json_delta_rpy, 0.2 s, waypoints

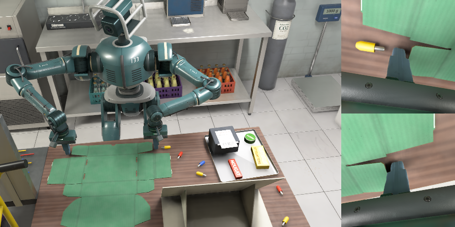R 422 -275 18, 0 1 -100, 0 -100 -1, 0. L 415 148 20, 0 1 -100, 0 -100 -1, 0. Base. Camera 1497 157 1132, -77 4 -64, 6 100 0

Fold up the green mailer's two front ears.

{"right": {"position": {"x": 0.1, "y": 9.2, "z": -5.0}, "rotation": {"roll": 0.0, "pitch": -0.1, "yaw": -0.1}}, "left": {"position": {"x": 0.5, "y": -8.5, "z": -5.0}, "grip": 0.01}, "base": {"forward": 0.1, "left": -0.1, "turn_left": 0.0}}
